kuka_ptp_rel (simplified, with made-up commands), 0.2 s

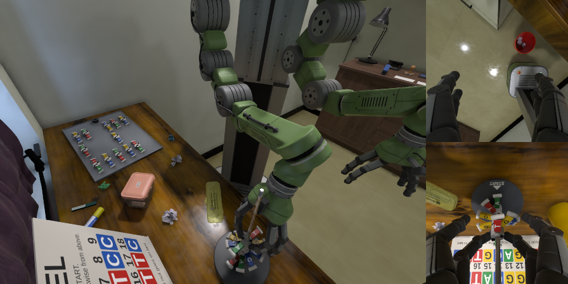R joints -36 28 30 47 118 122 116, 594 69 109, 29 -21 -93, 58 81 0, 90, tips 19 -54 147, 18 52 149, -18 18 146, -18 -17 146. L joints 35 -38 89 67 105 165 160, 358 390 156, 0 0 -100, 0 -100 0, 126, tips 18 74 147, 18 -74 147, -18 -74 147, -18 74 147. Torso joints 679. Base. Camera 840 27 579, -76 -19 -63, -27 96 3

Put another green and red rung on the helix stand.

R: GRIP(93.7)
R: SET_thumb({thumb_x 0.0, thumb_y -1.1, thumb_z 0.4})
R: SET_index({index_x 0.0, index_y 5.4, index_z -1.0})
R: SET_middle({middle_x 0.0, middle_y 10.6, middle_z 3.0})
R: SET_ring({ring_x 0.0, ring_y -11.1, ring_z 2.9})
